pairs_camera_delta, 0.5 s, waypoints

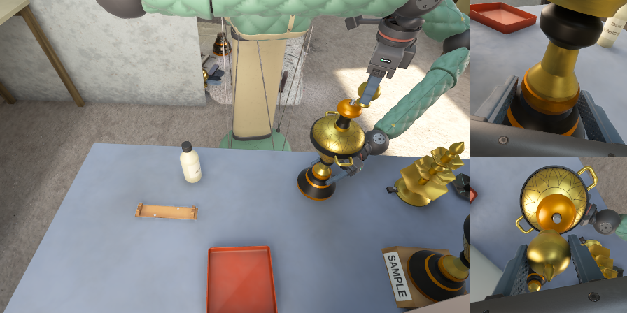R 301 -147 584, 0 63 78, 46 -69 56, 47. L 296 54 878, -87 49 -3, -42 -71 57, 73. Base. Camera 792, 0 -62 -78

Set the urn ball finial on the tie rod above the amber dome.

R: position x=-6 y=-6 z=+5 grip=-10 | L: position x=+2 y=+5 z=+8 rotation rx=+0.5 ry=+1.1 rz=-1.1 grip=-1 | base forward=+0 left=+0 turn_left=+0.0
